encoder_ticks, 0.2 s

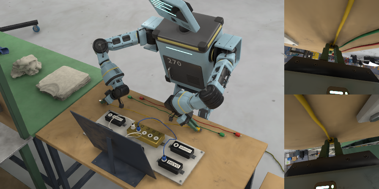R joints 104 48 -130 112 -130 100 -21, 397 -425 19, 10 -76 -64, 99 13 0, 17. L joints 103 15 -126 112 -94 102 18, 308 213 18, -10 72 -69, -99 -13 0, 17. Torso joints 476. Base. Camera 1569 840 1419, -61 -48 -63, -57 82 -8
3237,2593,570,3325,565,3181,1813,17,3217,2221,611,3321,973,3206,2254,17,476,0,0,2048

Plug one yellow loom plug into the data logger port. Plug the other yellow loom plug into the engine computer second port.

3276,2624,556,3395,575,3212,1828,0,3238,2231,626,3382,1000,3223,2296,0,476,0,0,2048
